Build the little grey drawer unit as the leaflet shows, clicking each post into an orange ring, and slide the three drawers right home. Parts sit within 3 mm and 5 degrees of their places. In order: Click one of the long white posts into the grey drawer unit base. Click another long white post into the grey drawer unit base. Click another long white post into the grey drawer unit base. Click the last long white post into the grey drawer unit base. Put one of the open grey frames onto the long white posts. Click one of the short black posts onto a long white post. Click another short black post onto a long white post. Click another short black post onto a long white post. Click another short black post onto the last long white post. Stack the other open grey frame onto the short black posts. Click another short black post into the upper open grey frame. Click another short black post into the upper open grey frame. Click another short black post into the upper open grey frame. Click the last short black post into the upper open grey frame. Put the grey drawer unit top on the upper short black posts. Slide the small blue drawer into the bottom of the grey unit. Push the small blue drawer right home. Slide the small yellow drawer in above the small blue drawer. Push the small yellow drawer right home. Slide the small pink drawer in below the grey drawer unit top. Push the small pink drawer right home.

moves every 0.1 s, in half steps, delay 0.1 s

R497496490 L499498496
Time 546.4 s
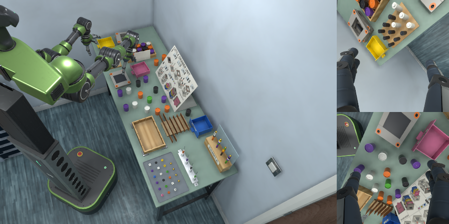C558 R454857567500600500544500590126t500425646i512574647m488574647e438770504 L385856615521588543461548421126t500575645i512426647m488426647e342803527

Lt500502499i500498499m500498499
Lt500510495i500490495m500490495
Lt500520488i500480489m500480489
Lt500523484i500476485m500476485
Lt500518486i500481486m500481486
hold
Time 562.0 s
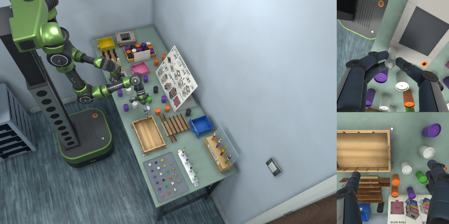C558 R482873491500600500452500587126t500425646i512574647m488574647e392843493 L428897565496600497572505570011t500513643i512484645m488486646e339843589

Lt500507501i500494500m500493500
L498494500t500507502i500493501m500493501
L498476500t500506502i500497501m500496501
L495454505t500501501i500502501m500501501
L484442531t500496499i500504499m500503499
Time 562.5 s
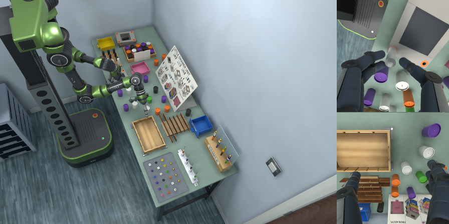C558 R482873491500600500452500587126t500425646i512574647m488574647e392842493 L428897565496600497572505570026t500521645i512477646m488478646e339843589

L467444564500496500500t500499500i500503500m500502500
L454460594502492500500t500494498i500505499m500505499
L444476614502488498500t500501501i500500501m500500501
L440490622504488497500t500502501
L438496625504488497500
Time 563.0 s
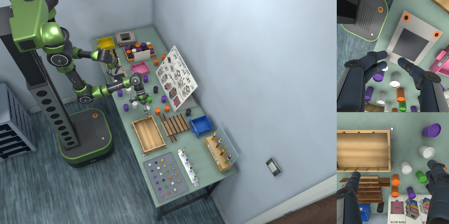C558 R482873491500600500452499587126t500425646i512574647m488574647e392842493 L422887577497600497569504572019t500518644i512482646m488482646e330843592

L438500625504486497500m500499500
L438502625504486497500
L440506622504486497500
L443510616504488499500
L455520588504492499500
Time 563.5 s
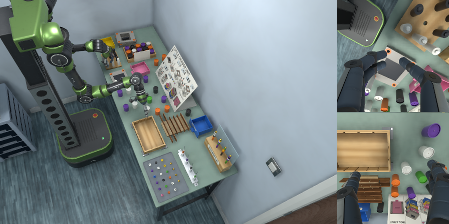C558 R482873491500600500452500587126t500425646i512574647m488574647e392842493 L410887603499600498562502578024t500521646i512480647m488480647e314841592

L470528555
L484524527
hold
hold
hold
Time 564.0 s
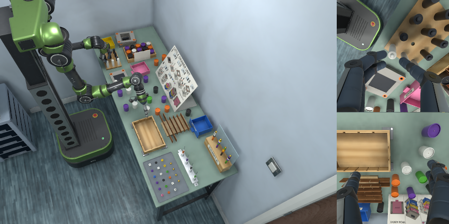C558 R482873491500600500452500587126t500425646i512574647m488574647e392842493 L404891615499600500559501580024t500521646i512480647m488480647e309840587

hold
L498516498
L500530498500500498500
L500540498
L500540500t500495500i500505500m500504500
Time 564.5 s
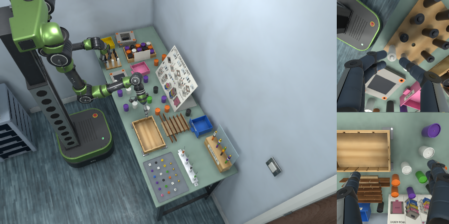C558 R482873491500600500452500587126t500425646i512574647m488574647e392842493 L404894615499600500559501580024t500521646i512480647m488480647e309840587

L498530500502498498500i500506500m500505500
Lt500495500i500506500m500505500
Lt500495500i500506500m500505500
L498502500t500495500i500506500m500505500
Lt500500499i500501500m500505500
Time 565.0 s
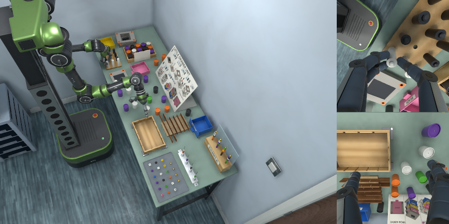C558 R482873491500600500452500587126t500425646i512574647m488574647e392842493 L404899615500600501559499581012t500515646i512486647m488485647e308840587

Lt500492497i500507497m500506498
Lt500484493i500513494m500511495
Lt500480491i500515493m500513494
L498488498t500485493i500512495m500510495
L498468498
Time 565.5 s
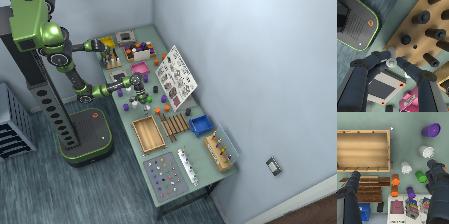C558 R482873491500600500452500587126t500425646i512574647m488574647e392842493 L404899615500600501559499581009t500514645i512488647m488487647e308840587

L511442490t500486494
L529422475
L552420454
L573436434
L589458422498502500500
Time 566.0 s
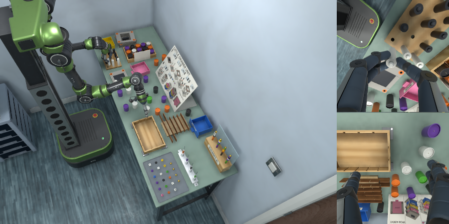C558 R482873491500600500452500587126t500425646i512574647m488574647e392842493 L410887611500600501559499581009t500513645i512487647m488487646e312841589

L596478415
L600488412
L600494412
L602498410
L600502410
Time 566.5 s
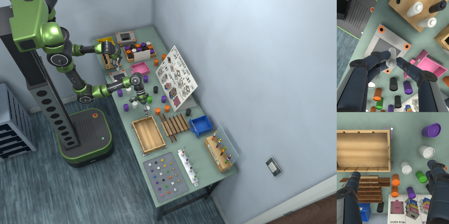C558 R482873491500600500452500587126t500425646i512574647m488574647e392842493 L430883594500600500559500580009t500513645i512487647m488487646e333843591

L598510414
L595522417
L577534434t500485493i500514494m500513495
L548542456t500483492i500516493m500514494
L521538481t500481491i500518492m500516493
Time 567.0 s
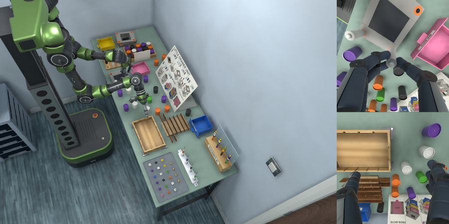C558 R482873491500600500452500587126t500425646i512574647m488574647e392842493 L449887577500600500559500581009t500513645i512487647m488487646e355841586

L505524493
Lt500487494i500513494m500511495
Lt500487495i500513495m500511496
hold
hold
L498506502498500502500
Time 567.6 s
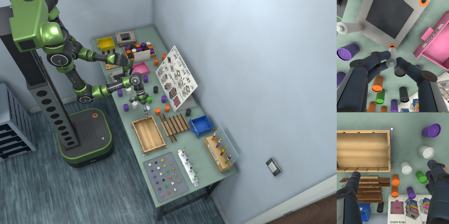C558 R482873491500600500452500587126t500425646i512574647m488574647e392842493 L451891575500600500559500580009t500513645i512487647m488487646e357840585

L498514502497500505500
L498520502
L498522502
L496524501500500502500
L498522500
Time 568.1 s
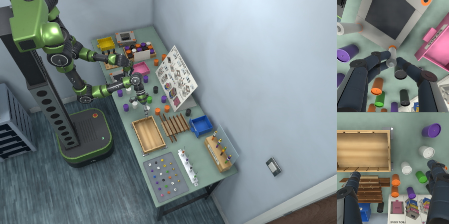C558 R482873491500600500452500587126t500425646i512574647m488574647e392842493 L451894576498600499559502580009t500513645i512487647m488487646e358840585

L498524500
L498524500
L496528501t500485494i500514494m500513495
L494532501t500483492i500516493m500514494
L496530501t500481491i500517493m500515494
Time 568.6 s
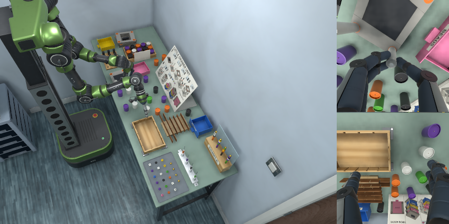C558 R482873491500600500452500587126t500425646i512574647m488574647e392842493 L451897576498600499559502580008t500513644i512487646m488487646e359840585

L496530501t500481491
hold
hold
L498514500t500486494i500513496m500511496
L498500500t500495498i500505499m500504499
L498498500t500501500i500499500m500499500
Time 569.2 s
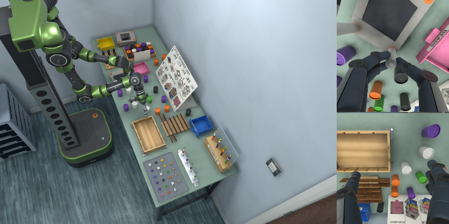C558 R482873491500600500452500587126t500425646i512574647m488574647e392842493 L451897576498600499559502580008t500513644i512487646m488487646e359840585

Lt500502500i500498500m500498500
Lt500503500i500497500m500497500
L498498500t500504500i500497500m500496500
Lt500508501i500493500m500492500
L498494500i500492500
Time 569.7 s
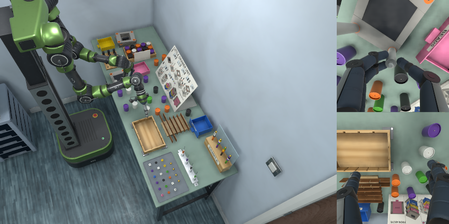C558 R482873491500600500452500587126t500425646i512574647m488574647e392843493 L451897576497600499559503580016t500516644i512483646m488484646e359840585

L498476500t500505501
L495454505t500502501i500499501m500498501
L474442528t500495499i500505499m500504499
L452444556t500498500i500502500m500502500
L430460584t500496499i500503499m500503499
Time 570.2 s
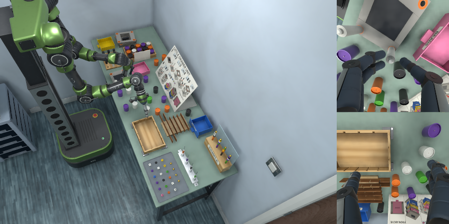C558 R482873491500600500452499587126t500425646i512574647m488574647e392842493 L450890578498600499559502580025t500521645i512479646m488479646e358840585

L416476598500500498500t500489496i500509498m500508498
L409490607t500499500i500501500m500500501
L407496607502500498500t500493498i500506499m500505499
L409500607t500507503i500496502m500497502
L409502607
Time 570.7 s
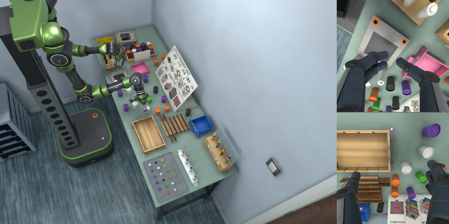C558 R482873491500600500452499587126t500425646i512574647m488574647e392842493 L433886598499600499560502580013t500514643i512484645m488483645e340843591

L411506607
L414510600502498500500
L433520575m500499500
L457528547
L477524524502500500500
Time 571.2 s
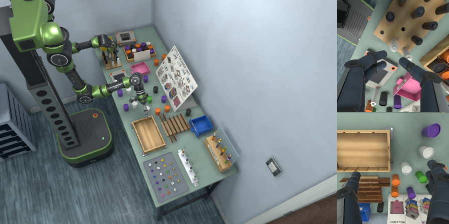C558 R482873491500600500452500587126t500425646i512574647m488574647e392842493 L417888617499600499559502581023t500521646i512480647m488481647e323843589

hold
hold
hold
hold
L498514498
L498528498502500498500
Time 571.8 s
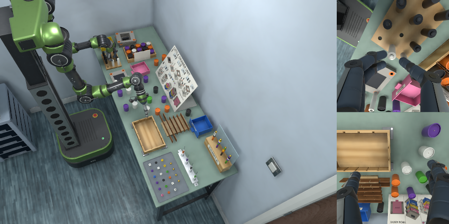C558 R482873491500600500452500587126t500425646i512574647m488574647e392842493 L415891620499600500559501581024t500521646i512480647m488480647e320842588

L498538498
L498538498t500496500i500505500m500505500
L498528500t500495500i500506500
Lt500495500i500506500m500505500
L498506500t500495500i500506500m500505500
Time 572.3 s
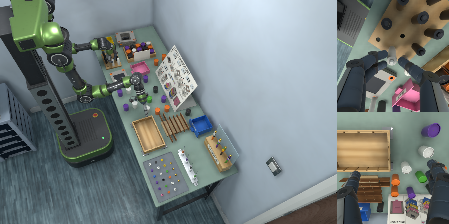C558 R482873491500600500452500587126t500425646i512574647m488574647e392842493 L415897619500600500559500581020t500519646i512482647m488482647e320842588

Lt500495500i500506500m500505500
Lt500499499i500502499m500501499
Lt500492496i500507497m500506497
Lt500484492i500513494m500512495
Lt500479489i500517492m500516493
L500490500t500480491
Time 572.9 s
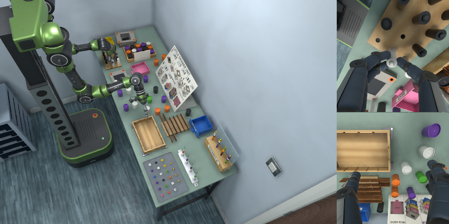C558 R482873491500600500452500587126t500425646i512574647m488574647e392842493 L415899619500600500559500581010t500514645i512487647m488487646e320842588

L500470498t500481491
L498446488
L495424468
L493424440
L492442410
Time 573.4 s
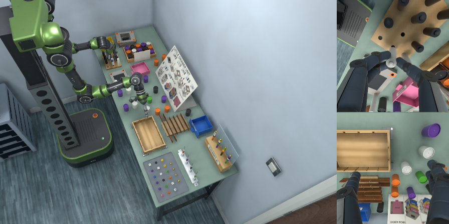C558 R482873491500600500452500587126t500425646i512574647m488574647e392842493 L415892618500600500559500581008t500513644i512488646m488487646e319842589

L492472394
L489502388498502500500
L490524408
L493538440
L496536472
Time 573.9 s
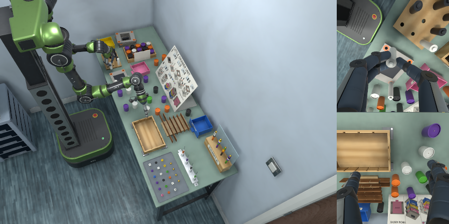C558 R482873491500600500452500587126t500425646i512574647m488574647e392842493 L414886598500600501560499580008t500513644i512488646m488487646e318842593

L498524490
hold
hold
hold
hold
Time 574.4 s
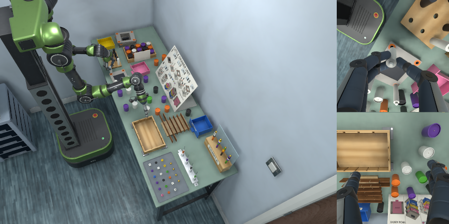C558 R482873491500600500452500587126t500425646i512574647m488574647e392842493 L413891595500600500560500580008t500513644i512488646m488487646e318842594

L496504501498500502500
L494512501495500505500
L496518503
L496520501
L498522500
L498522500t500482492m500516493
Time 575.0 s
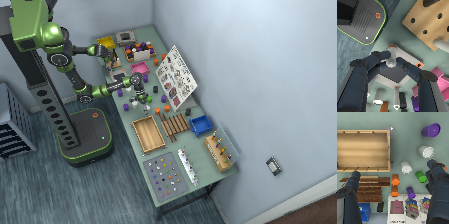C558 R482873491500600500452500587126t500425646i512574647m488574647e392842493 L413894595498600497560503580008t500513644i512488646m488487646e318842593

L498524500
L498524500
L496526499
L496530499
L496530501
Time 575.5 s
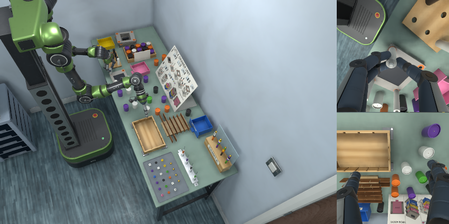C558 R482873491500600500452500587126t500425646i512574647m488574647e392842493 L413897595498600498560503580008t500513644i512488646m488488645e318842593

hold
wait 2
L496512501t500486494i500512496m500511496
L496500501t500495498i500504499m500504499
L498498500t500501500i500499500m500499500
Lt500502500i500498500m500498500
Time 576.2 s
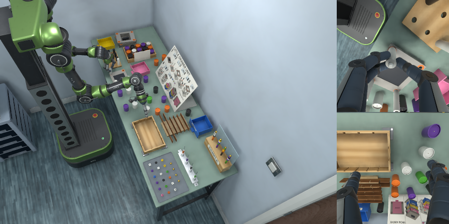C558 R482873491500600500452500587126t500425646i512574647m488574647e392842493 L413897595498600497560503580009t500513643i512487646m488487646e318842593

Lt500503500i500498500m500498500
Lt500504500i500497500m500497500
Lt500508501i500492500m500493500
L498494500i500491501m500492501
L498476500t500505502i500494501m500495501
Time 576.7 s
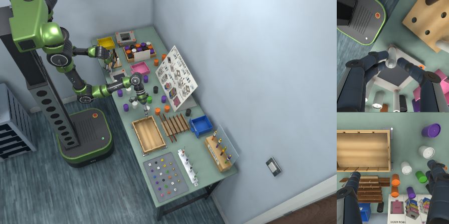C558 R482873491500600500452500587126t500425646i512574647m488574647e392842493 L413897595498600497560503580019t500518644i512482646m488482646e318842593

L501456504i500499500
L510444529t500496499i500505499m500504499
L523442559502498500500t500498500i500503500m500503500
L536458590t500494498i500504499m500504499
L545478608504498499500t500488495i500509497m500509497
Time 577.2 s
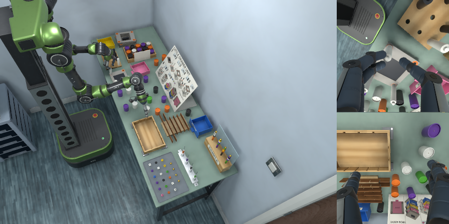C558 R482873491500600500452500587126t500425646i512574647m488574647e392842493 L415889599498600498559503580024t500521645i512480646m488480646e320842592

L548496618t500497500i500502500m500502500
L546508614504500497500t500505502i500498501m500498501
L533520586504500497500i500495502m500495502
L518528554
L508524525t500502501
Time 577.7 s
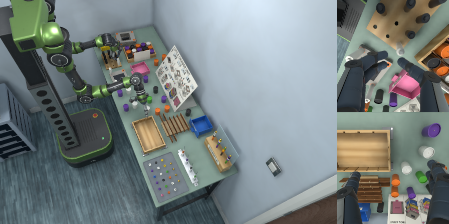C558 R482873491500600500452500587126t500425646i512574647m488574647e392842493 L424888621498600499559502581021t500519645i512482646m488482646e330843590

L502514510
hold
hold
hold
hold
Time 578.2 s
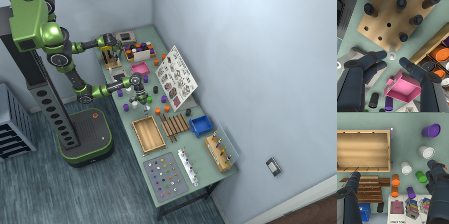C558 R482873491500600500452500587126t500425646i512574647m488574647e392842493 L425891624499600500559501581024t500521646i512480646m488480647e332843591

L498514500
L500528498500500498500
L500538498
L500538498t500495500i500504500m500504500
L498528500m500505500
